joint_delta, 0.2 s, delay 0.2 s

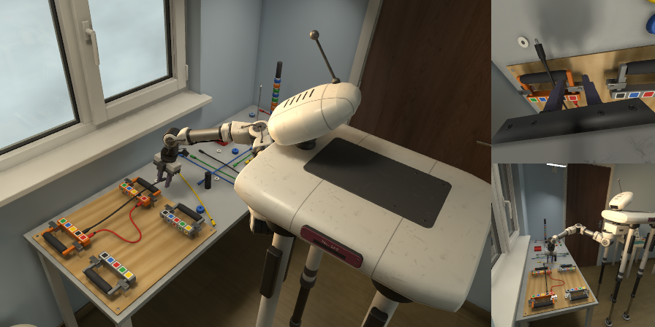R joints 56 102 -106 89 -70 64 114, 813 -95 104, 12 18 -98, -99 -3 -13, 34. Torso joints 580. Base. Camera -152 743 1155, 44 -67 -60, -80 -60 7

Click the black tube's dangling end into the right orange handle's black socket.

R525490498492503499466500 B500500500
